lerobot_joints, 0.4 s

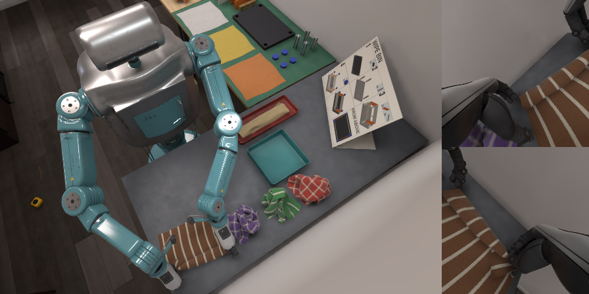R joints 76 27 -68 58 54 -65 30, 668 -238 789, -21 0 -98, 98 1 -21, 0, tips 16 46 122, 22 57 125, 4 54 123. L joints 83 -6 -88 42 43 -59 62, 672 -23 790, -1 0 -100, -100 -1 1, 70, tips 15 -4 125, 21 -90 126, 4 -89 125. Torso joints 236. Base. Camera 757 -40 1781, -40 19 -90, 51 86 -5
{"right_j1.pos": 76.4, "right_j2.pos": 27.4, "right_j3.pos": -67.6, "right_j4.pos": 58.1, "right_j5.pos": 54.1, "right_j6.pos": -64.9, "right_j7.pos": 29.7, "right_grip.pos": 0, "right_thumb_x.pos": 15.7, "right_thumb_y.pos": 45.6, "right_thumb_z.pos": 121.7, "right_index_x.pos": 22.3, "right_index_y.pos": 56.7, "right_index_z.pos": 124.6, "right_middle_x.pos": 3.5, "right_middle_y.pos": 54.2, "right_middle_z.pos": 123.3, "left_j1.pos": 83.0, "left_j2.pos": -6.3, "left_j3.pos": -87.9, "left_j4.pos": 42.0, "left_j5.pos": 42.5, "left_j6.pos": -58.5, "left_j7.pos": 61.9, "left_grip.pos": 73, "left_thumb_x.pos": 14.7, "left_thumb_y.pos": -4.2, "left_thumb_z.pos": 124.5, "left_index_x.pos": 20.9, "left_index_y.pos": -89.5, "left_index_z.pos": 125.5, "left_middle_x.pos": 4.0, "left_middle_y.pos": -89.5, "left_middle_z.pos": 125.3, "t1.pos": 235.7, "forward.pos": 0.0, "left.pos": 0.0, "turn_left.pos": 0.0}

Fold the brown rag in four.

{"right_j1.pos": 76.7, "right_j2.pos": 26.7, "right_j3.pos": -67.5, "right_j4.pos": 56.6, "right_j5.pos": 54.3, "right_j6.pos": -64.5, "right_j7.pos": 28.9, "right_grip.pos": 7, "right_thumb_x.pos": 15.5, "right_thumb_y.pos": 34.3, "right_thumb_z.pos": 124.8, "right_index_x.pos": 21.1, "right_index_y.pos": 59.8, "right_index_z.pos": 125.7, "right_middle_x.pos": 3.7, "right_middle_y.pos": 59.3, "right_middle_z.pos": 125.3, "left_j1.pos": 83.5, "left_j2.pos": -5.8, "left_j3.pos": -87.6, "left_j4.pos": 43.1, "left_j5.pos": 42.6, "left_j6.pos": -59.3, "left_j7.pos": 62.0, "left_grip.pos": 73, "left_thumb_x.pos": 14.8, "left_thumb_y.pos": -3.7, "left_thumb_z.pos": 124.5, "left_index_x.pos": 21.0, "left_index_y.pos": -89.3, "left_index_z.pos": 125.5, "left_middle_x.pos": 4.0, "left_middle_y.pos": -89.7, "left_middle_z.pos": 125.3, "t1.pos": 235.7, "forward.pos": 0.0, "left.pos": 0.0, "turn_left.pos": 0.0}
